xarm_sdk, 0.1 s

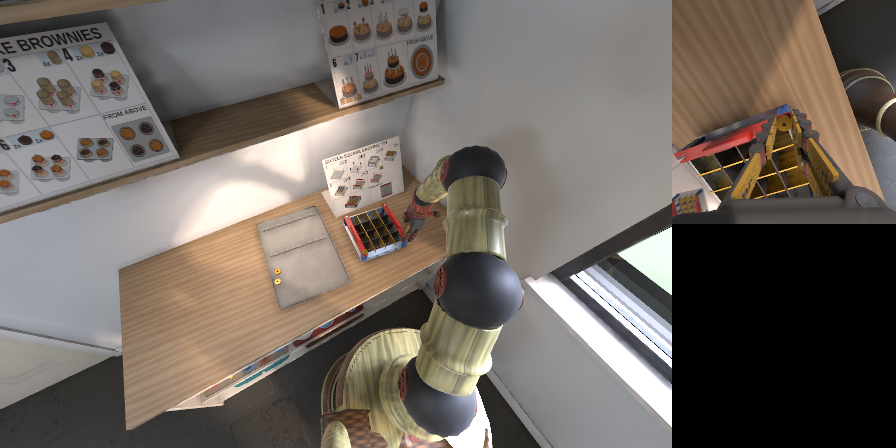R 609 -194 905, 0 0 -100, -100 5 0, 23. Base. Camera 51 181 1866, 56 -5 -83, -9 -100 0
arm.set_servo_cartesian([609.2, -194.1, 904.8, -179.8, 0.0, -92.6])
arm.set_gripper_position(149)
base.move(0.0, 0.0, 0.0)

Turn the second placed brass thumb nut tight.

arm.set_servo_cartesian([609.4, -193.8, 904.0, -179.9, 0.0, -123.1])
arm.set_gripper_position(112)
base.move(-0.1, 0.1, 0.0)
